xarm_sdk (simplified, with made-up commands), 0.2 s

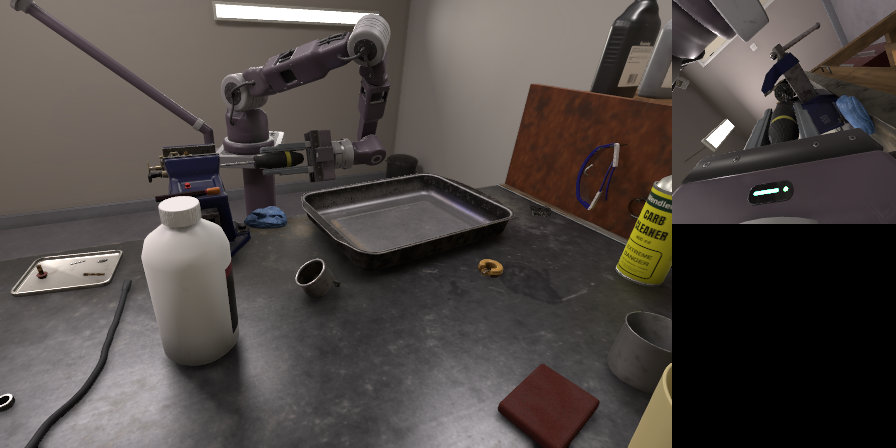R 285 68 1005, 35 -94 0, 36 13 -93, 35. Camera 1059 171 1256, -89 6 -46, 5 100 3
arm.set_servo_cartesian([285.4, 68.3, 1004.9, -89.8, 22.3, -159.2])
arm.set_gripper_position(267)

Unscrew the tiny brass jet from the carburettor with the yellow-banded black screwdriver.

arm.set_servo_cartesian([285.3, 68.4, 1005.1, -90.7, 41.4, -159.6])
arm.set_gripper_position(190)
